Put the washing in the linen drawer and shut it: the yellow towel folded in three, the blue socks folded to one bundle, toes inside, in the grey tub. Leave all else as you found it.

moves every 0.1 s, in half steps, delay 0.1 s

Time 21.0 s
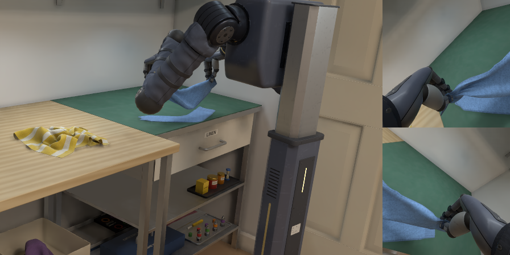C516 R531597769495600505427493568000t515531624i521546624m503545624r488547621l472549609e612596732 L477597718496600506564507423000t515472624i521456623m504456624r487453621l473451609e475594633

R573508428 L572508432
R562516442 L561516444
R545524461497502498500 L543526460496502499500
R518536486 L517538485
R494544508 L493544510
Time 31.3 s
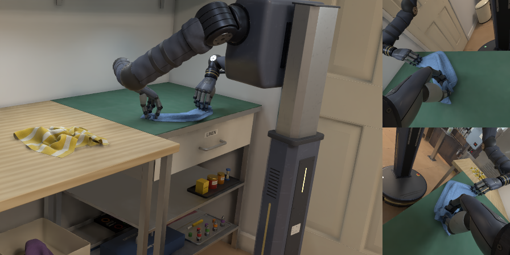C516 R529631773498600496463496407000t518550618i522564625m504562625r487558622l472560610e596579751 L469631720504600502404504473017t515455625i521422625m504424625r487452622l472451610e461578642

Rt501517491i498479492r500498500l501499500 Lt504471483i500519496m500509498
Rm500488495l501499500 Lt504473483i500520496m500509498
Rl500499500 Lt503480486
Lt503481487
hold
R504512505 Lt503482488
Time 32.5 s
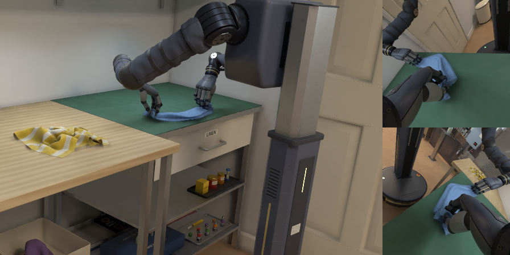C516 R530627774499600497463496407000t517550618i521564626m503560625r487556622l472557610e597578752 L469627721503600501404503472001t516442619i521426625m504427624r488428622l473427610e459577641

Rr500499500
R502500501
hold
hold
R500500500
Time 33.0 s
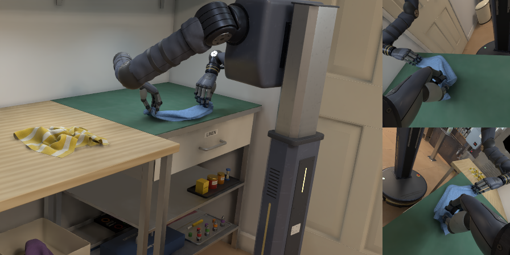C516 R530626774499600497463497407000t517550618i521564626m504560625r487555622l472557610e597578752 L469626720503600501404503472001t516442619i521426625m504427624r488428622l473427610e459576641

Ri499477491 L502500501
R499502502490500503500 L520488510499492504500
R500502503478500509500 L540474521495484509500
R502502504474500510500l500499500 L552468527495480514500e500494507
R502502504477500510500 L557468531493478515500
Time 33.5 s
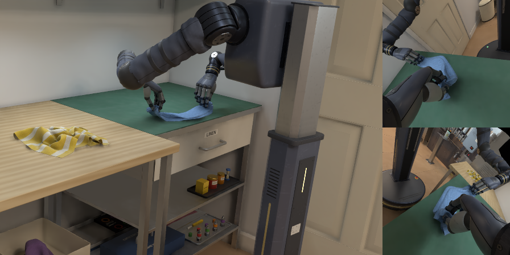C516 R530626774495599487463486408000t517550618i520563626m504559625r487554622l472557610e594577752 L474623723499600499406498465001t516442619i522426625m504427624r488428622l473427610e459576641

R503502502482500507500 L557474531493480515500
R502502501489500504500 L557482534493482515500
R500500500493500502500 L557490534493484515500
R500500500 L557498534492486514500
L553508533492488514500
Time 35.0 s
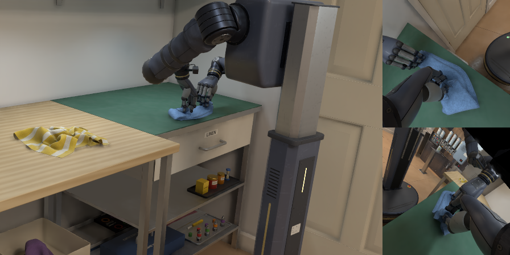C516 R530627774490596474464473411000t517550618i520563626m504559625r487554622l472556610e591576753 L503628742473594480425466443000t516442619i522427625m504427624r488428622l473427610e476575665

Lm500508498
L503500502t502489493i499514497m500507499r499500500
L505500504t500513503i499507500m500503500r500498500l500498500
L506500505t499532505i499501500m500500501r500497500
L506500505t500532505i500498501l500498500
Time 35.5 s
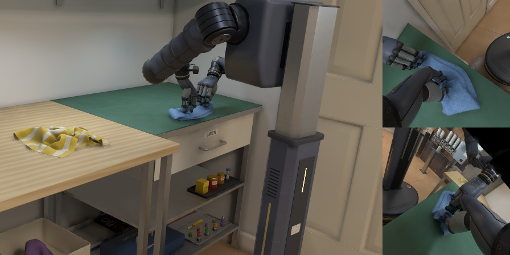C516 R530627774490596474464473411000t517550618i520563626m504559625r487554622l472556610e591576753 L504628742473594480425466443002t516445619i521429625m504428625r487428622l473426610e477575665

L506500505t500530503m500498501
L506500505t500513501m500499500
L508500506t500504500
R500500500 L508498506
L503484502505498494500
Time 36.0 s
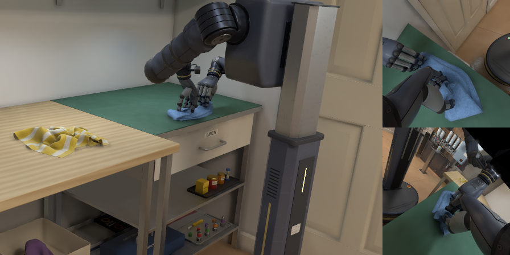C516 R530627774490596474464473411000t517550618i520563626m504559625r487554622l472556610e591576753 L506628744473594480425466443039t515481625i521427626m504427625r488426622l473425610e478575667

L498466499510498487500
L496450495516500479500
L495440494520502475500
L492436494521500473500
L492438494521500473500
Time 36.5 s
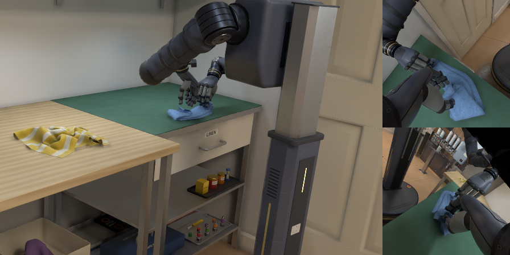C516 R530627774490596474464473411000t517550618i520563626m504559625r487554622l472556610e590576753 L506618744486599490422483440038t516480624i521427626m504427625r488426622l473425610e473576661

L495458496515500481500
hold
L500498500
hold
hold
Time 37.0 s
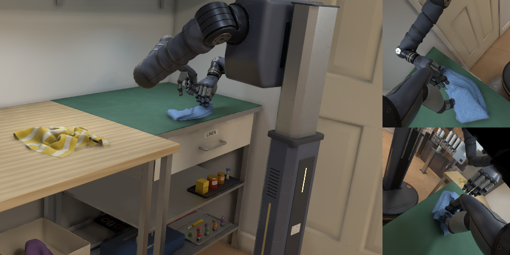C516 R530627774490596474464473411000t517550618i520563626m504559625r487554622l472556610e590576753 L505609744500600501420500439038t516480624i521427626m504427625r488426622l473425610e470578656

hold
R495494494504504498500 L472496491501478498500
R493488487508506496500 L442490483504454498500
R491486483509506495500 L430486476506446499500
R487486480508508496500 L430486476506446499500
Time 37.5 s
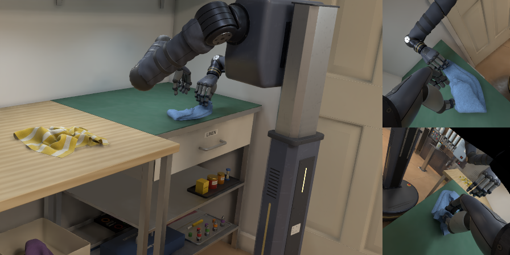C516 R529625773491597478461477411000t517550618i520563626m504559625r487554622l472556610e593577752 L497608742500600502436502424038t516480624i521427626m504427625r488426622l473425610e467579650

R489488481508508496500 L430488479506446499500
R491488485508508496500 L432488480504448501500
R491486485509508495500 L433488479504448501500
R491486483509506495500 L432488480506446499500
R491486483508506496500 L430486479506446499500
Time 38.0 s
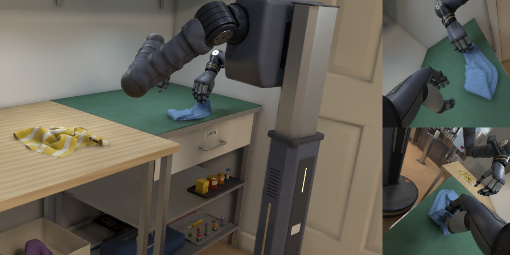C516 R526622769495599487454486412000t517550618i520563626m504559625r487554622l472556610e597580750 L478604736498600507481506402038t516480624i521427626m504427625r488426622l473425610e462582636

R491488483508508496500 L430486479504446501500
R489488484508508496500 L432488480504446501500e496502476
R489488484508508496500 L435488480504446501500
R489486484509508495500 L432486480504446501500
R491486483511506496500m501489495 L433488482506448499500
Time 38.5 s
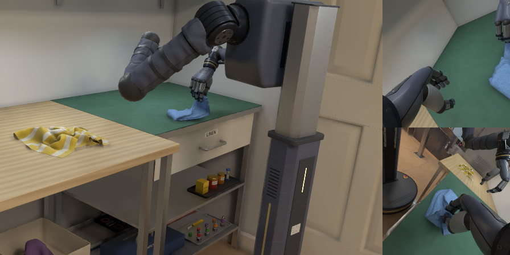C516 R524619765498600496447495415000t517550618i520563626m504559625r487554622l472556610e600581749 L459601731494599510531511406038t516480624i521427626m504427625r488426622l473425610e461583628

R489488481511506496500 L436490481504450501500
R486490476509510495500 L445490483503456500500
R476490466508512493500t502519489 L460492489503468500500
R467492454508514493500 L475494493502480501500
R459496445509516495500 L486498495499490502500
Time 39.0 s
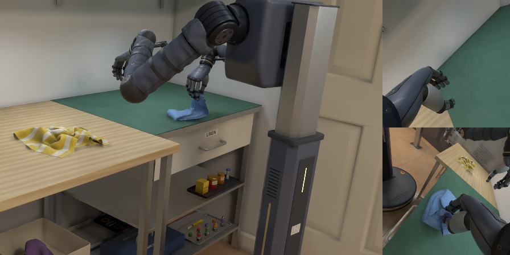C516 R519616758504600504440506420000t517550618i520563626m504559625r487554622l472556610e599583748 L445598727491599511565514425038t516480624i521427626m504427625r488426622l473425610e462585628

R457498441509516495500
R459506445508516493500 L500500500500500500500
R461516452506516495500
R465524458506514495500
R466532462506512495500
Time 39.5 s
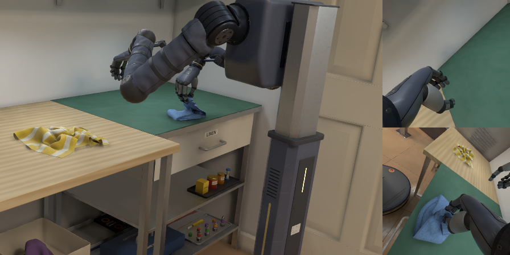C516 R508618744511599511429515431000t517550618i520563626m504559625r487554622l472556610e592586744 L444598726491599510567514427038t516480624i521427626m504427625r488426622l473425610e463585629

R468536466504512495500
R472534468504512495500
R483520479
R493506492
hold
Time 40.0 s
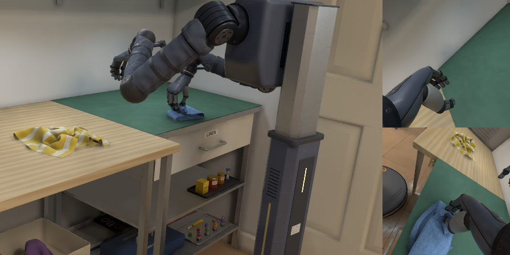C516 R501625737516598513424521438000t517550618i520563626m504559625r487554622l472556610e586589739 L444598726491599510567514427038t516480624i521427626m504427625r488426622l473425610e463585629

hold
hold
R497500498t503519490
R494500495t501508496i500485494m501495497r500505500l500505500
R494500495t499487504i501500499m500506500r500512500l500513500
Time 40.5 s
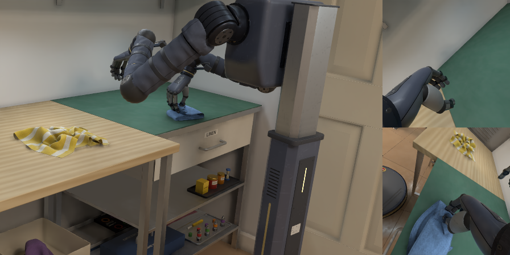C516 R501625736516598513424521438000t517550619i520563626m504559625r487555622l472556610e586589738 L444598727491599510567514427038t516480624i521427626m504427625r488426622l473425610e463585629

R494498495t498471506i501510500m500514500r500515500l500517500
R492498494t498469505i501512500m500515500r501511500l500511500
R492500494t499478502m500510500r500510500l501509499
R495500494t500492500m500503500
R496492495499500502500t500499500i500501500
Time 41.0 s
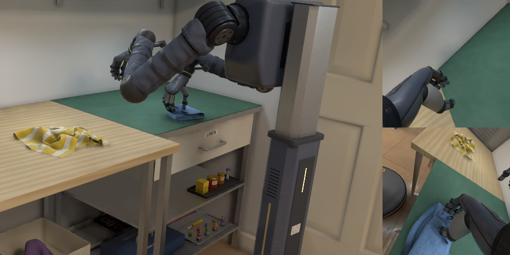C516 R499625735516598513424521438041t515519624i521574625m504575625r488573622l472575609e584589738 L444598726491599510567514427038t516480624i521427626m504427625r488426622l473425610e463585629

R498464499494500508500l500501500
R503434502488500516500
R508420506484502521500
R510424507484506521500 L504500495
R513448513488522516500 L509502482500498500500
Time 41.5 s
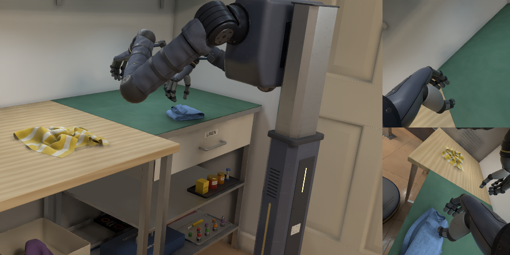C516 R499611735504600504422505438040t515519624i521575625m504574625r487575622l472577609e586588740 L444598726491599510567514427038t516480624i521427626m504427625r488426622l473425610e463585629

R515472517494540511500 L513506467
R518486519497550508500 L516506459500498500500
R519490517498554509500 L517506458500498500500
R519492517500554507500 L517506458500498500500
R520492520500554507500 L517508458500498500500
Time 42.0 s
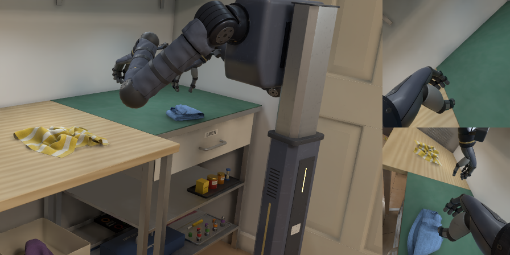C516 R503604739494600500404494474040t515519624i521575625m504574625r487575622l472577609e597592737 L447599717490599510568514428038t516480624i521427626m504427625r488426622l473425610e463587621

R520492520500554507500e526526467 L517508458
R518492519500554507500 L517508458498498499500
R517492518500554507500 L517506458498496499500
R517492518500550507500 L515506461
R511496511499530504500 L511504476e500496474
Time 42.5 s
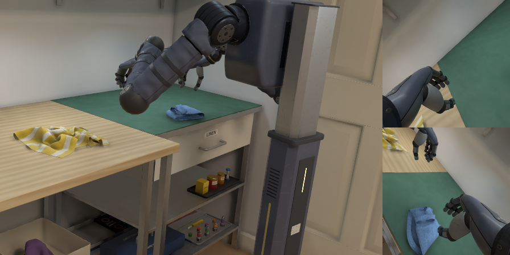C516 R508602745488599504404487524040t515519624i521575625m504574625r487575622l472577609e604599729 L452601706490599510570514430038t516480624i521427626m504427625r488426622l473425610e465589610

R503500502500510500500 L503502492500500500500
R500500500
R500500500500500500500
hold
hold
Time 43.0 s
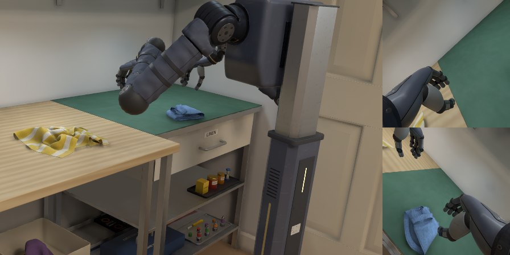C516 R509602746487599505407486533040t515519624i521575625m504574625r487575622l472577609e604600726 L453602704490599510570514430038t516480624i521427626m504427625r488426622l473425610e465588607

R500500500 B500500505
B500500514
L500500500 B500500524
L500500497 B500500534
B500500543
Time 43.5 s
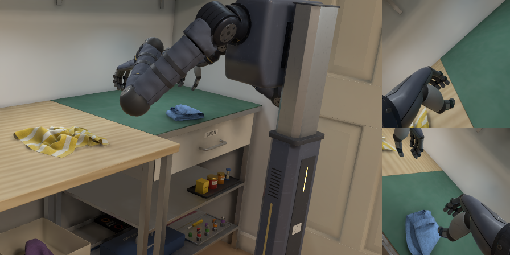C516 R504602742486599504405486528040t515519624i521575625m504574625r487575622l472577609e601600727 L450602698490599509573514433038t516480624i521427626m504427625r488426622l473425610e466588603

R498500499 B500500551
R497500497 L499500499 B500500558
B500500565
L500500497 B500500570
B500500574
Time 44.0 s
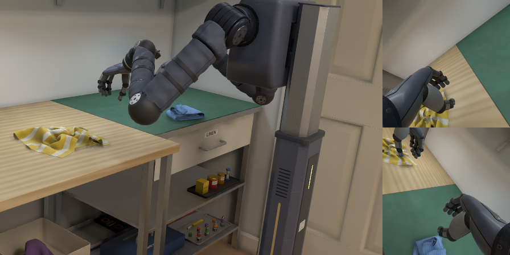C516 R482602725486599501401486507040t515519624i521575625m504574625r487575622l472577609e582600731 L439602669488599507586514451038t516480624i521427626m504427625r488426622l473425610e475588582

L502500499500498500500 B500500578
L500500500 B500500580
B500500581
B500500581
B499500579
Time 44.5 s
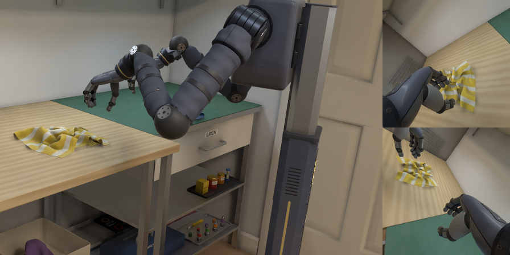C516 R461602694486599497404486478040t515519624i521575625m504574625r487575622l472577609e555600729 L436602628486599503597514479038t516480624i521427626m504427625r488426622l473425610e495588556

B499500576
L502498499 B500500572
B500500567
B500500561
L500500502 B500500554
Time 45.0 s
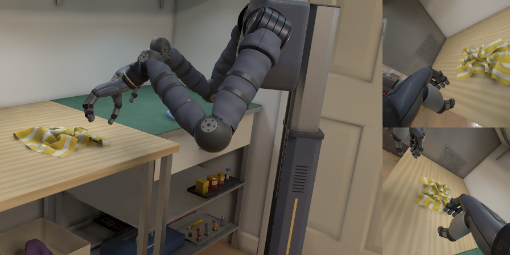C516 R450602661488599493413486452040t515519624i521575625m504574625r487575622l472577609e530600720 L444602591486599499599514506038t516480624i521427626m504427625r488426622l473425610e521588537

B500500545
B500500536
B500500528
R500500504 L498500502 B500500518
L498500502500502500500 B500500508
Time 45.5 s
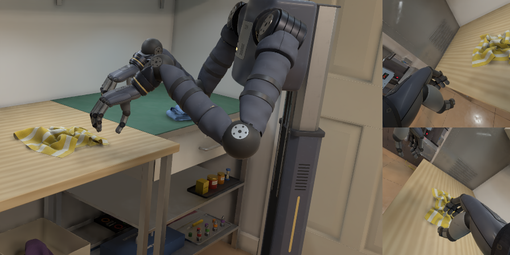C516 R447602642489599492421486440040t515519624i521575625m504574625r487575622l472577609e517600712 L452602573486599497597514520038t516480624i521427626m504427625r488426622l473425610e538588530

L500500504
hold
hold
hold
R467510510502490498500t500496500i500504500m500504500r500504500l500504500 L487510539500494498500t499505500i500495500m500495500r500495500l500494500
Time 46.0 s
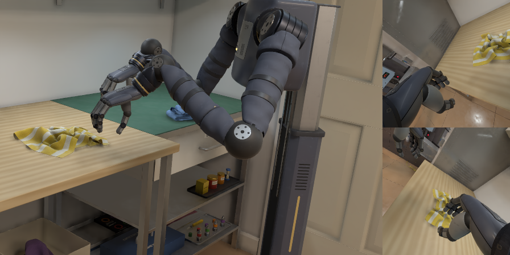C516 R447602642489599491422486440040t515519624i521575625m504574625r487575622l472577609e516600711 L452602572486599497597514520038t516480624i521427626m504427625r488426622l473425610e539588529

R434520521504482496500 L474520578502488496500
R417526530504478496500i500503500 L466526598502486494500
R418526528502478496500 L466526598500486494500t500501500
R422524524504478498500 L471522594500486494500
R424522522504478498500 L473522592502486496500e449504586
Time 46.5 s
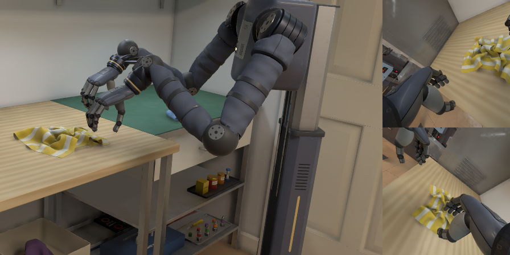C516 R430607648494600493433491427048t515515624i521578625m504578625r487579622l472581609e507594714 L445608594491600497595509531048t515485624i521422626m504422625r488421622l473419610e527594547

R424524524504478498500 L471524592502486496500
R422524524504480496500 L469524592502486494500
R422526524504480496500 L469524594502486494500
R422524524504478498500 L471524592502486496500e463482587
R426524522504478498500 L473522590502486496500e455468569
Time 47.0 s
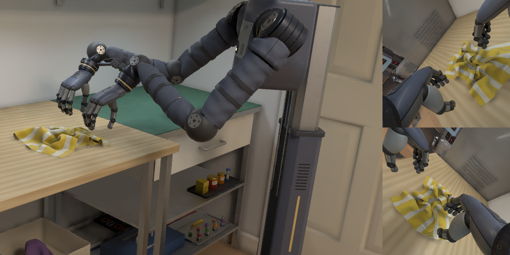C516 R407615656498600497451497413048t515515624i521578625m504578625r487579622l472581609e489580709 L437615622497600499589503545048t515485624i521422626m504422625r488421622l473419610e514593577

R430520521504480498500 L474522582502488496500e448456554
R455514515504488498500 L482514553502492498500e463466533
R483506507502496500500 L493504519
hold
hold
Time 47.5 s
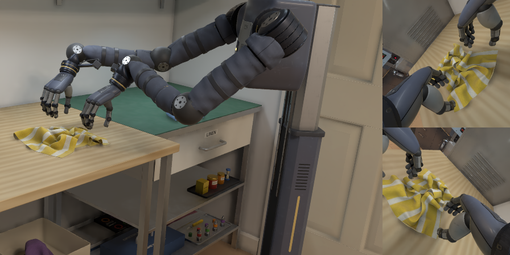C516 R397618659500600499460499408048t515515624i521578625m504578625r487579622l472581609e480571702 L433618634499600499586501550048t515485624i521422626m504422625r488421622l473419610e506586585

hold
hold
hold
R500502502 L500502498
hold
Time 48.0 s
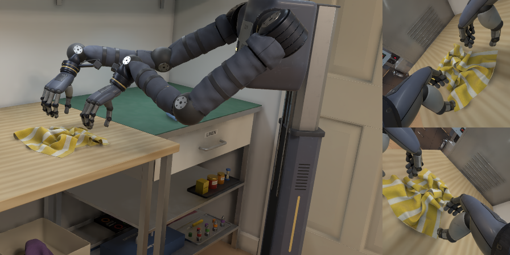C516 R397618659500600499460499408048t515515624i521578625m504578625r487579622l472581609e480571702 L433618633499600500586501550048t515485624i521422626m504422625r488421622l473419610e506586585

L500500500
hold
hold
R500506500500498500500 L506506502500496500500t500494500i500506500m500505500r500505500l500503500
R500512502 L514512507500494500500e498498500
R502514502500498500500 L515514509500494500500m500505500r500505500l500503500e496498498
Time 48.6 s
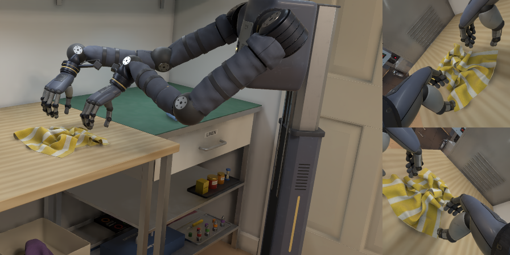C516 R397619659500600499460499408048t515515624i521578625m504578625r487579622l472581609e480571701 L434619634499600500586501551045t515483624i521423626m504423625r488422622l473419610e507586585

R502514504500496500500 L514514507500494500500t500493499i499505499m500502499l500504500e498498500
R500516502 L514516505500494498500t500499500i500501500m500501500l500502500
R500518502500498500500 L512518503500494500500l500503500e498498498
R500524500 L504524500e491494489
R500528500 L494528494i500499500e487490485
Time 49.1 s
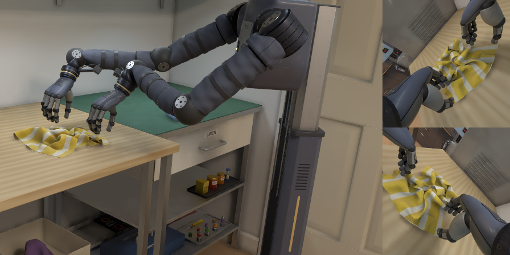C516 R397624660500600499463499407048t515515624i521578625m504578625r487579622l472581609e479570700 L438624635499600499583501556034t515478624i521429626m504428625r488427622l473425610e506586584

R500530500 L491530491e487488485
R500530500 L493530491e489488487
R500528500 L494528494e491490491
R500524500 L496526496e494494494
R500516500 L498516498
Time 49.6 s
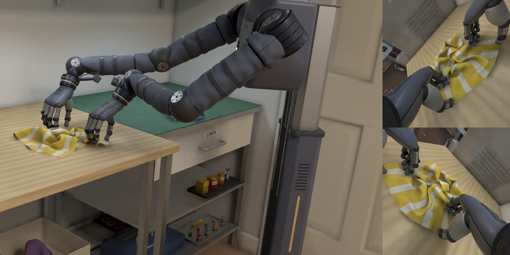C516 R397631660500600499463499407048t515515624i521578625m504578625r487579622l472581609e479570697 L436631634499600499583501556035t515478624i521428626m504428625r488427622l473426610e503583581

R502514500
L498514498500500496500
R500514502
Rt501505500i500496500m500496500r500495500l500495500 Lt500496500i500503500m500503501r500505500l500503500
Rt501506500i500495500l500494500 Lt500495500i500504500m500504501l500504500
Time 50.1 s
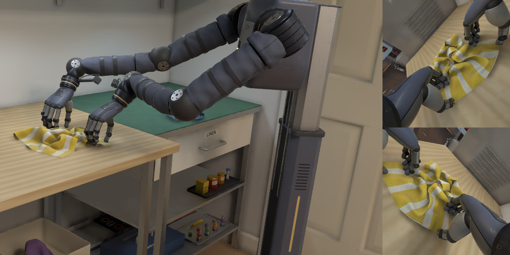C516 R397631660499600499463499407049t514514624i521578625m504578625r487579622l472581609e479570696 L435631633498600499583502556034t515478624i521429625m504429625r488427622l473426610e503583581

Ri500495500m500495500r500495500l500494500 Lt500495500i500504500r500506500l500504500
Ri500495500m500496500r500494500l500494500 L502514500t500495500i500504500m500504500r500506500l500505500
Ri500495500m500496500r500494500l500495500 Lt500495500i500504500m500504500r500506500l500505500
Ri500495500m500496500r500494500l500495500 Lt500495500i500504500m500504500r500506500l500505500
Rt501500500i500495500m500496500r500494500l500495500 Lt500496500i500504500m500504501r500506500l500506500
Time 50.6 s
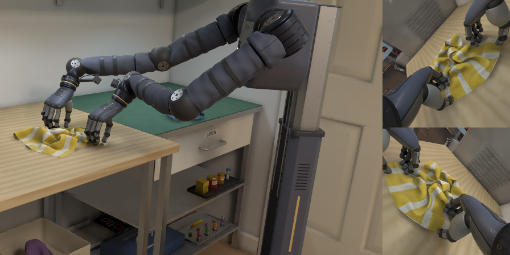C516 R397631660499600499463499407040t515516624i521572625m504572625r487570622l472571609e479570696 L435631633498600499583502556022t515471625i521434625m504434625r488436622l472432610e503583581

Ri500495500m500496500r500494500l500495500 Lt500495500i500504500m500504501r500506500l500506500
Ri500495500m500496500r500494500l500495500 Lt500495500i500504500m500504500r500506500l500506500
R502514504i500494500m500496500r500494500l500495500 L502514502t500495500i500504500m500504500r500506500l500506500
Rt500501500i500494499m500496500r500494500l500495500 Lt500495499i500504500m500504500r500506499l500506500
Ri500494499m500496500r500494500l500495500 Lt500494499i500504500m500504500r500506499l500506500
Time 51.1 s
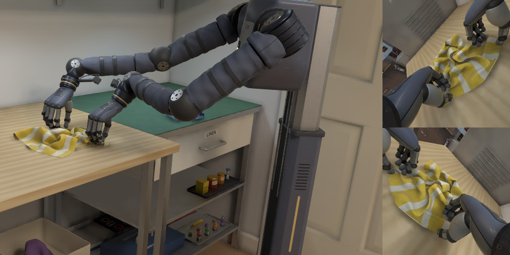C516 R397631659499600499463499407035t515516624i521565626m504565625r487561622l472564609e479570696 L435631633498600499583502556010t515465625i521439625m504440625r488445622l472442610e503583581

Ri500495500m500496500r500494500l500495500 L504514502i500504500m500504500r500506500l500506500
Rm500496500r500494499l500495500 Lt500496500i500504500m500504500l500506499
Ri500496500m500496500r500494499l501495500 Lt500496500i500499500m500504500
Ri500495500m500496500r500494500l501495500 Lt500495500m500504500
Ri500495500m500496500l500495500 Lt500494500m500502501
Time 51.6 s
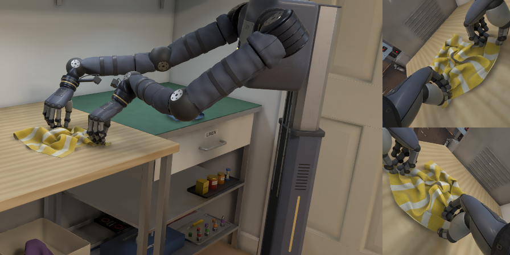C516 R397631659499600499463499407027t514516624i521559625m504559625r487551621l472556609e479570697 L435631633498600499583502556002t515461625i521443625m504444625r488453622l472451609e503583581

Ri500495500m500496500l500495500 Lt500493499m500499500
Ri500495500m500496500 Lt500492497i500503499m500502499r500495500l501495500
Ri500495499m500495500 Lt502478490i499512496m500507497r500496500
Ri500494499m500495500 Lt504466482i499519493m501511496
R500514502m500495500 Lt505465479i499520491m501511495
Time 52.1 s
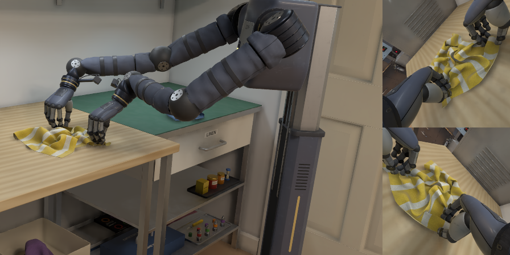C516 R397631660499600499463499407019t514517624i521550625m504552625r487547622l472549609e479570697 L435631633498600499583502556000t515456624i521441625m504445625r488450622l473447609e503583581

Rt501504500m500498500
Rt502521497i499494497m500498498
Rt503536491i498487494m501494497 Li498519492
Rt504543485i498483491m501491495
Rm501491496
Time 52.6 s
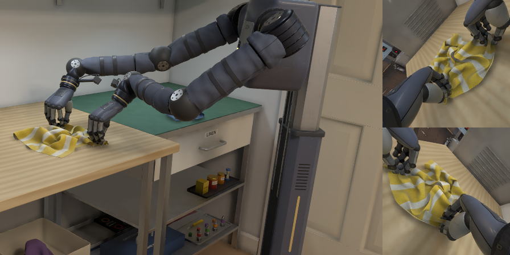C516 R397632660500600500463499407000t515530623i521544623m504546623r487547622l472549609e479569696 L435631633498600499583502556000t517455624i523442625m504445624r488449622l473446609e503583581

Rt504533486i497483491m500491496 Lt503467481
Rt504533485
Rt504535485
R500510500t504535484 L500510500
R500496500 L500498500e490490493
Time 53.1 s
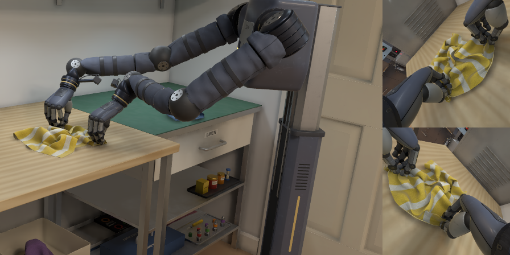C516 R397632660499600499463499407000t515532623i521545624m505545624r487547622l472549609e479569696 L435631633498600499583502556000t517453623i525442625m504447624r488449622l473446609e503583581

R500480500 L498482500e481478487
R500466502 L498466500l500501500e477470484
R502460500 L500460500e477468486
R504474502 L504474500e485480493
hold
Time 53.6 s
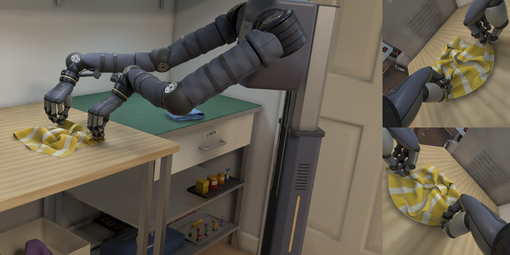C516 R397626660500600499463499407000t515532623i521545624m506545624r487547622l472549609e479570699 L435626633499600500583501556000t517451623i526443625m504447624r488449622l473447609e498577578

hold
hold
hold
hold
R500498498
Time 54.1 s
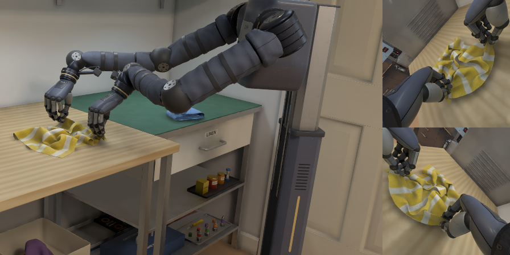C516 R397625660500600499463499407000t515533623i521545624m506545624r487547622l472549609e480571700 L435625633499600499583501556000t517451623i526443625m504446624r488449622l473447609e497576578

R500498496 L502500500
hold
R502500498
hold
hold
